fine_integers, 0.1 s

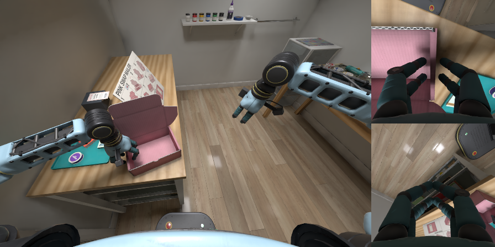R 475 -221 178, 15 11 -98, -77 64 -5, 0, tips 19 -7 130, 19 6 130, -19 6 130, -19 -7 130. L 362 245 58, 3 1 -100, -42 91 0, 24, tips 19 20 131, 19 -20 131, -19 -21 131, -19 19 131. Base. Head 0 50. Camera 131 0 549, 64 0 -77, 0 -100 0
47538,-22083,17783,-12661,26755,515,0,1863,-703,13038,1857,598,13032,-1857,602,13047,-1857,-708,13018,36240,24517,5760,-6633,30385,46,2393,1857,2003,13094,1857,-2010,13103,-1857,-2066,13087,-1857,1896,13087,0,0,0,-12,8711

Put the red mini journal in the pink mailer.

49452,-22631,18736,-16228,24375,620,0,1863,-572,12932,1857,251,12884,-1857,317,12862,-1857,-361,12851,36040,24827,9914,-6627,30386,49,3164,1857,2403,13094,1857,-2510,13103,-1857,-2466,13087,-1857,2496,13087,7,17,-1,-18,8711
